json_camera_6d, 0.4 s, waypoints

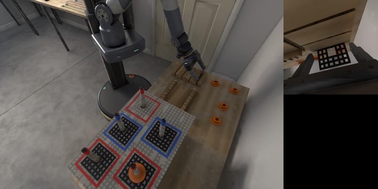R 336 -126 772, 61 74 28, 60 -66 46, 96. Base. Camera 609, -6 -61 -79
{"arm": {"position": [0.336, -0.126, 0.772], "rotation": [-0.524, 0.112, 0.844, 0.595, -0.661, 0.457], "gripper": 0.096}, "base": [0.000, 0.000, 0.000]}

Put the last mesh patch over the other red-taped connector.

{"arm": {"position": [0.340, -0.122, 0.773], "rotation": [-0.525, 0.112, 0.844, 0.595, -0.661, 0.458], "gripper": 0.096}, "base": [0.000, 0.000, 0.000]}
